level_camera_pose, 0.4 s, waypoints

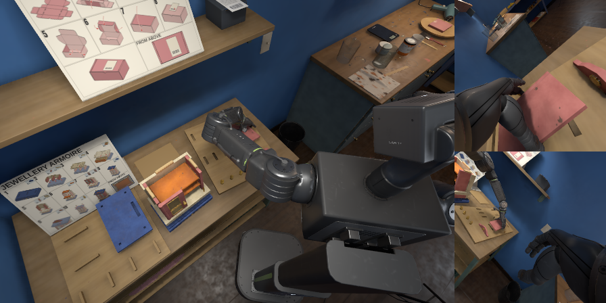R 663 597 552, -16 98 14, -73 -21 65, 32, tips 12 17 104, 20 62 105, 6 61 105, -9 33 55, -18 32 50. L 134 994 746, -7 99 -9, -77 -11 -63, 81, tips 1 13 100, 20 -110 92, 2 -95 106, -12 -105 96, -27 -95 81. Base. Camera 1069, 3 85 53, 100 -4 0
R666649388484598514427479565032t500500500i500500500m500500500r500500500l500500500 L533749436493599491423489437081t500500500i500500500m500500500r500500500l500500500 B500500500

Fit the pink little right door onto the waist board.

Rt500499500l500500499 L533740434508598480428492431081t500493502m500507502l500499499
